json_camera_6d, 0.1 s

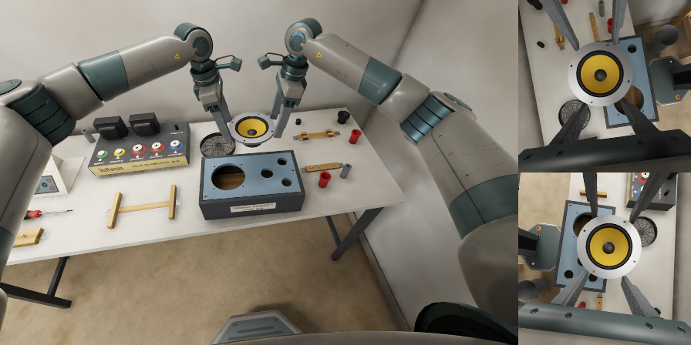R 53 -153 722, -20 62 76, -9 -78 62, 79. L -99 -141 715, 20 59 78, 9 78 -62, 79. Base. Camera 724, 0 -62 -78
{"right": {"position": [0.053, -0.153, 0.722], "rotation": [-0.976, -0.052, -0.211, -0.092, -0.781, 0.617], "gripper": 0.079}, "left": {"position": [-0.099, -0.141, 0.715], "rotation": [0.976, -0.193, -0.098, 0.093, 0.781, -0.618], "gripper": 0.079}, "base": [0.000, 0.000, 0.000]}

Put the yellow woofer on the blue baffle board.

{"right": {"position": [0.039, -0.153, 0.720], "rotation": [-0.965, -0.080, -0.249, -0.094, -0.782, 0.617], "gripper": 0.078}, "left": {"position": [-0.085, -0.144, 0.714], "rotation": [0.966, -0.224, -0.133, 0.096, 0.781, -0.617], "gripper": 0.078}, "base": [-0.011, 0.002, 0.000]}
